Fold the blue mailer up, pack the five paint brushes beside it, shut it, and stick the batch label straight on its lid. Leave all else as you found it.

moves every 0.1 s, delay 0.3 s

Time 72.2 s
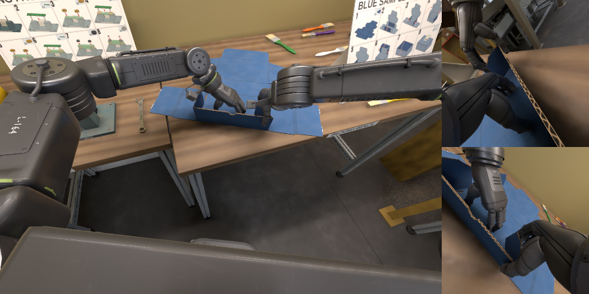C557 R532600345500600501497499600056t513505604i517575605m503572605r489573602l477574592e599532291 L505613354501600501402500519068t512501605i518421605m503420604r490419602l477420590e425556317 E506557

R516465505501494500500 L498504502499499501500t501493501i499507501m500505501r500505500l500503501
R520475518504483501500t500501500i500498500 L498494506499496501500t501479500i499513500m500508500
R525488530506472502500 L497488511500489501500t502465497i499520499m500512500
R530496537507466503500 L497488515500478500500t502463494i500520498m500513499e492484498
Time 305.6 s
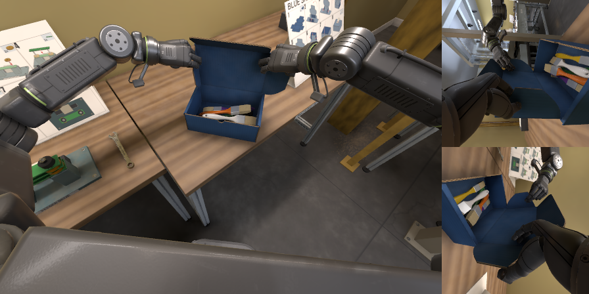C558 R539579366511571569403492524049t513505604i519565605m505570605r492534554l482533549e611557281 L479580374539566564408527528000t511464602i515454604m505454605r492464547l482465543e395566297 E506557

Rt499478502i501515502m500509502r500500502l500499502 Lt504480490i501514493m500510495
Rt499473502m499510502
Rt501482500m500505501r500500501l500500501
Rt501489499 Lm499511494
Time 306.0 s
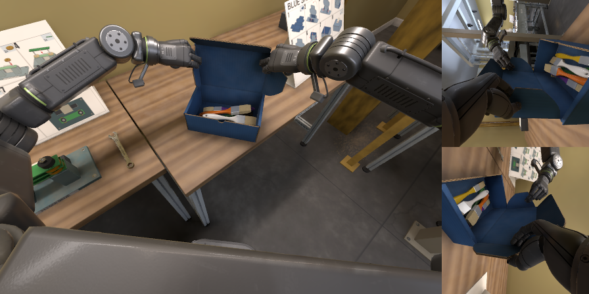C558 R539579366511571569403492523029t513522603i519562605m506565604r492534554l482533548e611557281 L479580374539567564408527528000t511464602i515454604m505454605r492464547l482465543e395566297 E506557

Rt501495499m500501500
Rt501500500
Rt501503501
R500500498500501500500t501505501
